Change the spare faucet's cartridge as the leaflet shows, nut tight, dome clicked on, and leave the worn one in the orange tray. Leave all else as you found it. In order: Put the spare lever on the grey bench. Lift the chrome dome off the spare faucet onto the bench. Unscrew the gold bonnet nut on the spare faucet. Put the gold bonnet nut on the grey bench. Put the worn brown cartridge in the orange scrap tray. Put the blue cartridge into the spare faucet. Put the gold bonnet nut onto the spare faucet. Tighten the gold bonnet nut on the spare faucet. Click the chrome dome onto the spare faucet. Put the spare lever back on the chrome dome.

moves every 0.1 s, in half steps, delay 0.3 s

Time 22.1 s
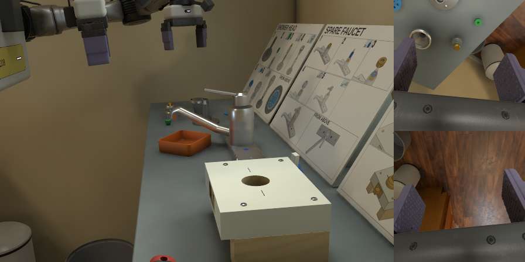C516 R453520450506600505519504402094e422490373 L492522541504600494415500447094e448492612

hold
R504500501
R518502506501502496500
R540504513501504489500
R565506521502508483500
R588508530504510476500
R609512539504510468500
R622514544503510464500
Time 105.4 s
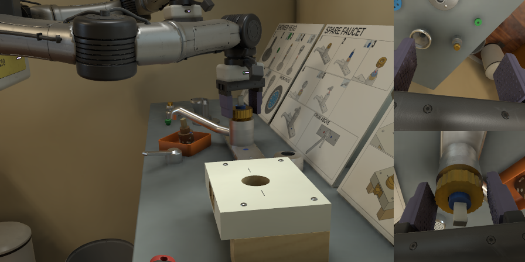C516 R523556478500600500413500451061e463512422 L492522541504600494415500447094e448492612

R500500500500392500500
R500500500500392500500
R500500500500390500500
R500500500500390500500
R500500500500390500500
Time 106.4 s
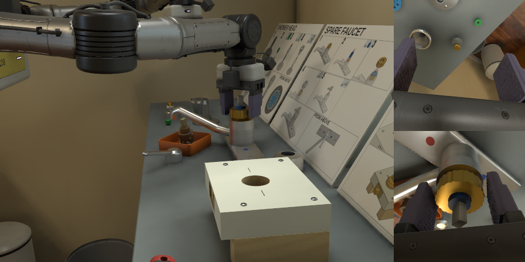C516 R523557478500600500590500457061e463509422 L492522541504600494415500447094e448492612

R500498502500392500500
R500498500500390500500
R500500500500390500500
R500500500500390500500
R500500500500390500460
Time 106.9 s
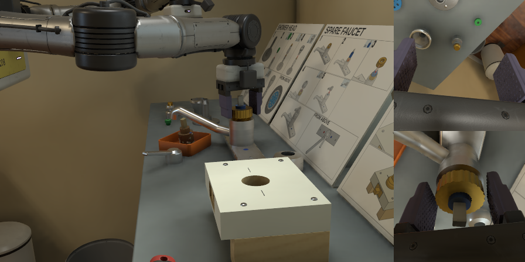C516 R523557478500600500589500546061e463509422 L492522541504600494415500447094e448492612

R500500500500390500460
R500500500498400500460
R500500500498438500500
R500500500500476500460
R500500500500496500490
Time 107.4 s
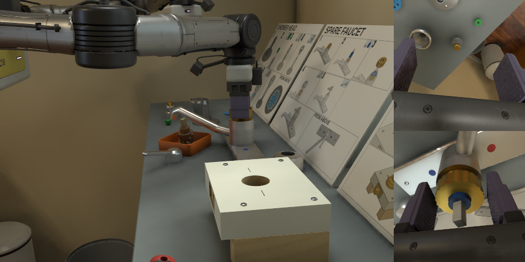C516 R523556478500600500505500600061e463508422 L492522541504600494415500447094e448492612

R500500500500500500490
R500500500500502500490
hold
hold
hold
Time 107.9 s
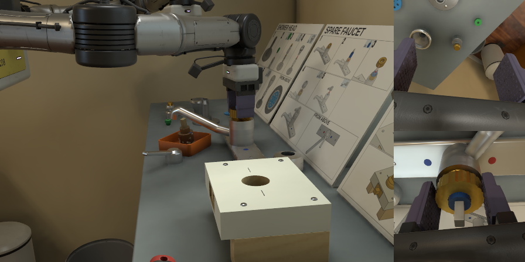C516 R523556478500600500476500597051e463508422 L492522541504600494415500447094e448492612

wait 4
R500500500500546500500
R500500500500592500500
R500500500500606500500e500496500
R502500500500608500500
R502500500500610500500
R502500500500610500500
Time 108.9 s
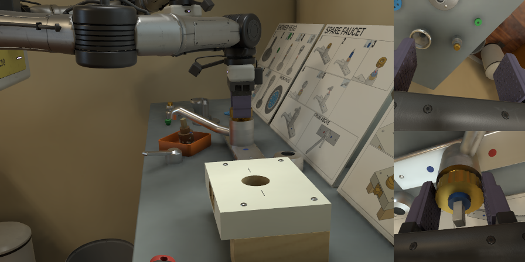C516 R523556478500600500521500598051e464507422 L492522541504600494415500447094e448492612

R500500500500610500500
R500500498500610500500
R500500498500610498500
R500500498500610498500
R500500498500610500500
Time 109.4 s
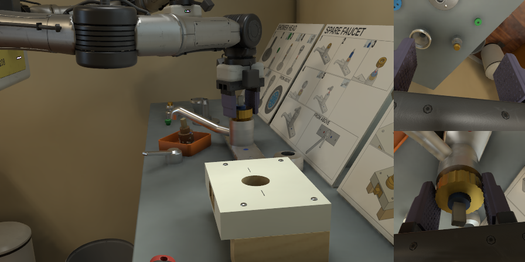C516 R523556478499600500595501532051e464508422 L492522541504600494415500447094e448492612

R500500498500608498500
R500500498500608498500
R500500498500610498500
R500500498500610500500
R498500499500610500500
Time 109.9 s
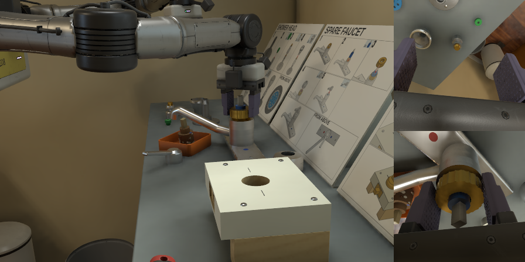C516 R523557478500600500576500435051e463510422 L492522541504600494415500447094e448492612

R498500499500608500500
R498500500500608500500
R498500500500610500500e500496498
R498500500500610500500
R498500500500608500500
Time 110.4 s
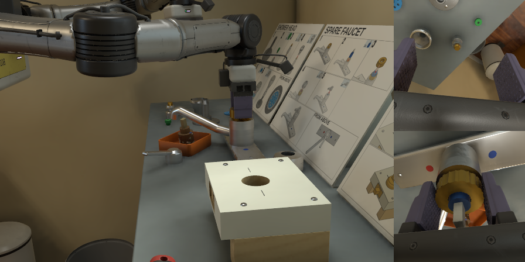C516 R523557478500600500483500401051e463511422 L492522541504600494415500447094e448492612

R498500500500608500500
R498500500500610500500
R498500500500610500511
R500500500500608500500
R500500500500602500500
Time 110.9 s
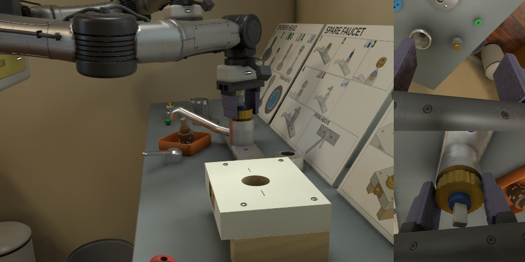C516 R523557478500600500407500464051e463512422 L492522541504600494415500447094e448492612

R500502500500564500500
R500502502500516500500
R500500502500460500500
R500498500500418500500
R500498498500402500500
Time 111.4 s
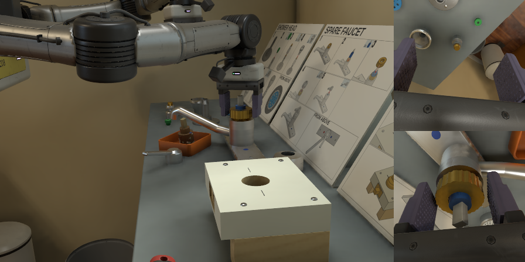C516 R523557478500600500409500542062e463513422 L492522541504600494415500447094e448492612

R500500500500400500500
R500502500500400500500
R500500500500398500500
R500500500500398500500
R500500500500400500500
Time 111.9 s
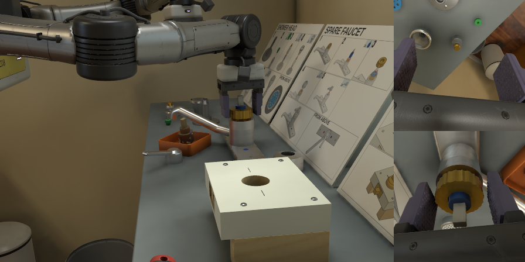C516 R523557478500600500406500466062e463512422 L492522541504600494415500447094e448492612

R500500500500400500500
R500498500500398500500
R500500500500400500500
R500500500500400500500
R500500500500398500500
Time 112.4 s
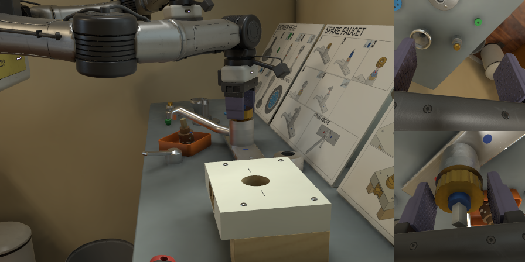C516 R523557478500600500465500406062e463511422 L492522541504600494415500447094e448492612

R500500500500398500500
R500500500500400500500
R500500500500400500500
R500500498500400500500
R500500498500398500500
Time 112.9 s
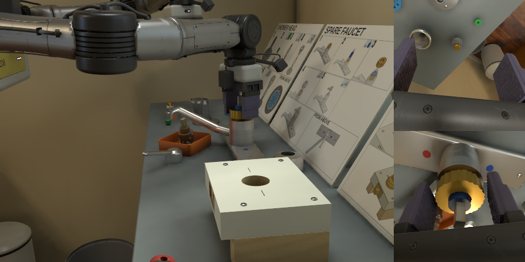C516 R523557478500600500565500424062e463510422 L492522541504600494415500447094e448492612

R500500500500398500500
R500500502500400500500
R500500502500400500500
R500500500500398500500
R500500500500398500500
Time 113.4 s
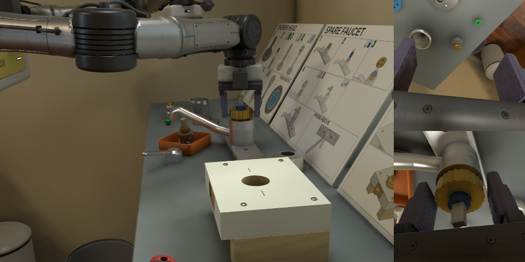C516 R523557478500600500600500509062e463509422 L492522541504600494415500447094e448492612

R500500500500398500460
R500500500500400500460
R500500500500408500460
R500500500500440500500
R500500500500480500460
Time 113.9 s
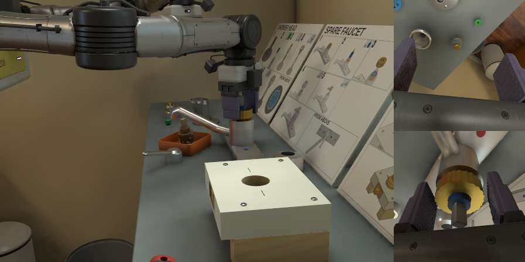C516 R523557478500600500558500582062e463508422 L492522541504600494415500447094e448492612

R500500500500498500460
R500500500500500500490
R500500500500500500490
R500500500500500500490
hold
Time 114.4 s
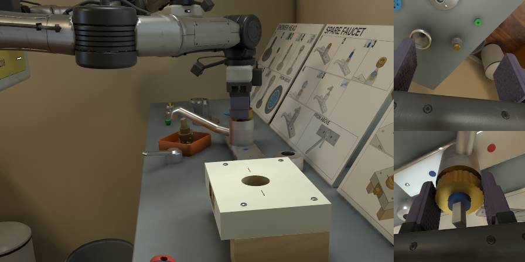C516 R523557478500600500517500599050e463508422 L492522541504600494415500447094e448492612

hold
R500500500500546500500
R500500500500592500500
R500500500500608500500e500498500
R500500500500608500500
R500500500500608500500
R500500500500608500500
R500500500500608500500
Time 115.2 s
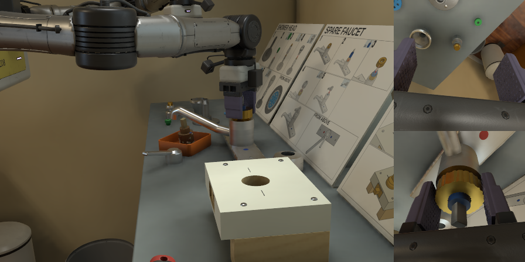C516 R523557478500600500573500569050e463508422 L492522541504600494415500447094e448492612

R500500498500606500500
R500500498500594500500
R500500498500580500500
R500500498500576500500
R500500498500574500500
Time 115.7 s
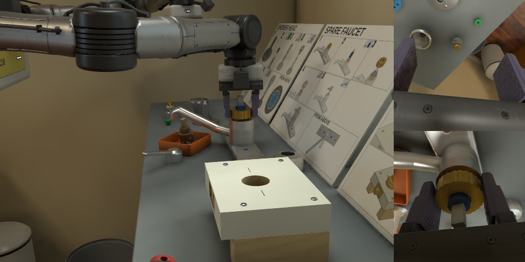C516 R523557478500600500597500476050e463509422 L492522541504600494415500447094e448492612

R500500498500574500500
R500500498500574500500
R500500500500574500500
R498500500500574500500e500496498
R498500500500574500500
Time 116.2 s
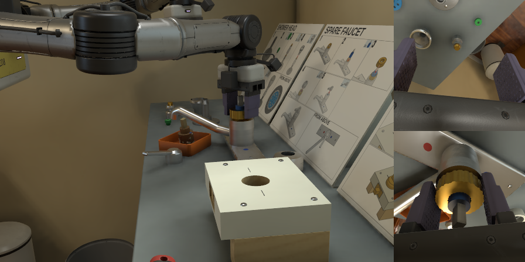C516 R523557478500600500557500418050e463510422 L492522541504600494415500447094e448492612

R498500500500572500500
R498500500500574500500
R498500500500574500500
R498500500500574500500
R498500500500574500500
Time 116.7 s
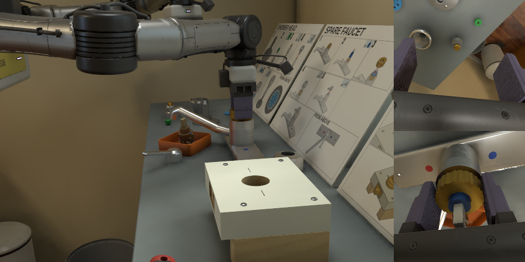C516 R523557478500600500491500400050e463510422 L492522541504600494415500447094e448492612

R500500500500576500500
R502500500500482500500
hold
hold
R498500500500498500490
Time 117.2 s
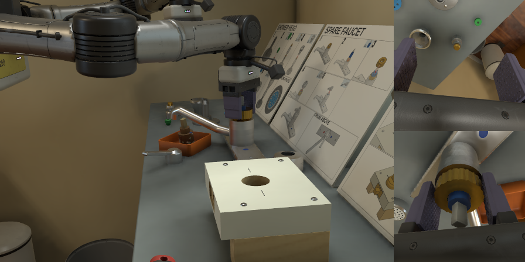C516 R523557478500600500436500423052e463511422 L492522541504600494415500447094e448492612

R498500500500498500490
R498500500500510500490
R498500500500542500500
R500500500500574500500
R502500500500578500500
R501500498500558500500
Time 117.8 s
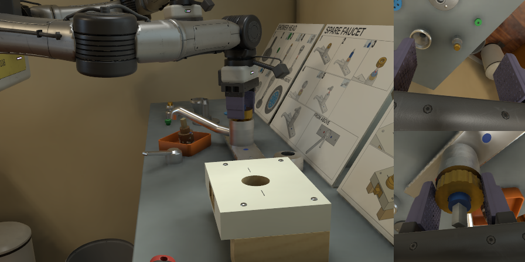C516 R523557478500600500452500412050e463511422 L492522541504600494415500447094e448492612

R500500500500530500500
R498500500500512500500
hold
hold
R500500500500520500500
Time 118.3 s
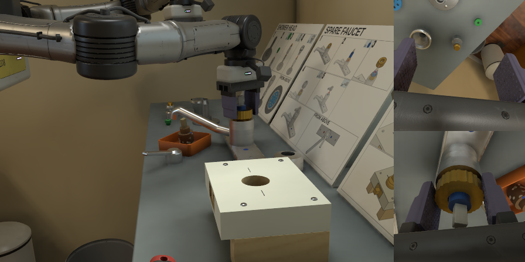C516 R523557478500600500415500447051e463512422 L492522541504600494415500447094e448492612

R500500500500534500500
R500500498500526500500
hold
R500500498
hold
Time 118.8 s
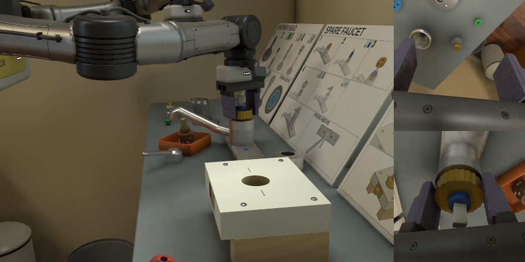C516 R523557478500600500409500459051e463512422 L492522541504600494415500447094e448492612

R500500498500504500518
hold
hold
hold
hold
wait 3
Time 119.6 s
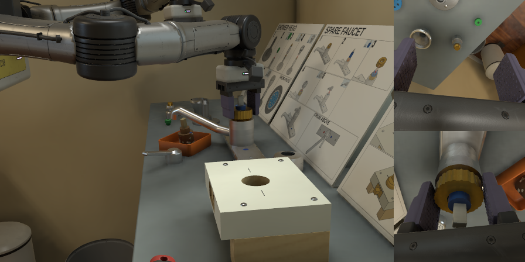C516 R523557478500600500408500461057e463512422 L492522541504600494415500447094e448492612

R500498500
R500484500
R500466500
R502452500
R503448497500496498509
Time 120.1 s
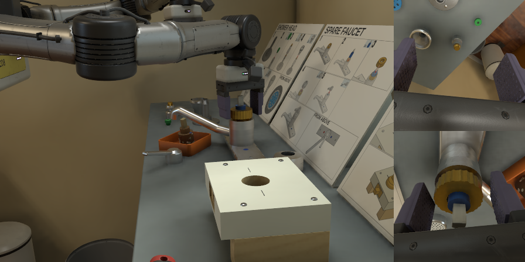C516 R523556478500600500408500462068e463511422 L492522541504600494415500447094e448492612

R511462485501480489500
R523484468504462476500
R533508451502444465500
R539524443497432455500
R541530440492430452500
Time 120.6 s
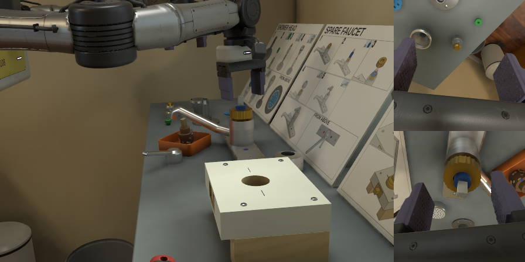C516 R525546475506600501412506452074e463507420 L492522541504600494415500447094e448492612

R542530438487430450500
R542530438481432447500
R540528438476436446500
R539526441472442445500e461514452
R535524444470450448500
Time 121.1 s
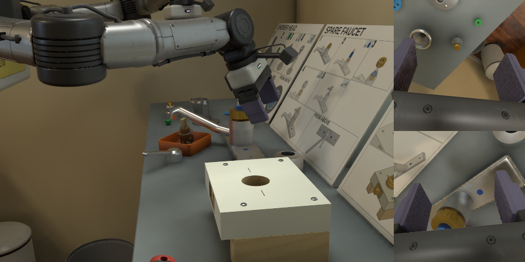C516 R537553458548587512473527408077e452512400 L492522541504600494415500447094e448492612

R530520455473460459500
R521514468478474470500
R514508480486484479500
R507506488493492487500
hold
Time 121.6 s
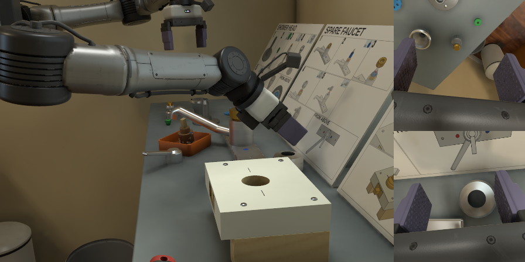C516 R545558445572567519520506402077e445515392 L492522541504600494415500447094e448492612

R502500500
R502500500500500500500
hold
hold
R500512500
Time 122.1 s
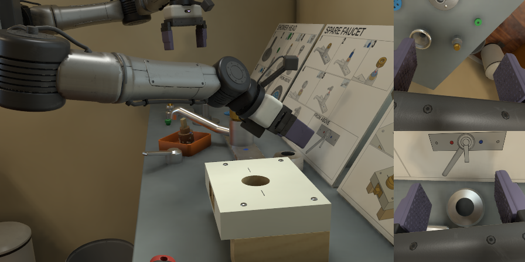C516 R547559443576561520526499403077e443517391 L492522541504600494415500447094e448492612

R500526500
R498536500
R498540500
R500538498
R500532498
R500522500
